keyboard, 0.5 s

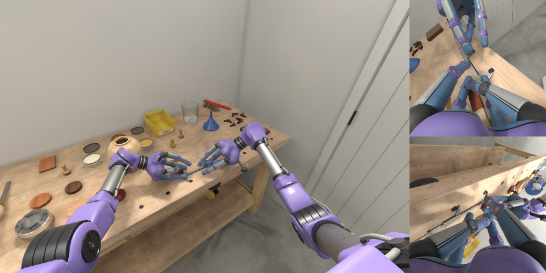R 14 616 616, -75 65 -14, -66 -72 21, 0, tips 0 28 160, 32 5 190, -1 36 190, -33 3 190. L -98 619 602, 86 47 22, 39 -30 -87, 0, tips 0 -27 161, 32 -5 189, -1 -35 190, -28 -3 189. Camera 667, 0 57 82, 100 0 0

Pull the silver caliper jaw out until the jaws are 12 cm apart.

R> d1 L> r2 middle 0 -1 1 ring -3 0 0
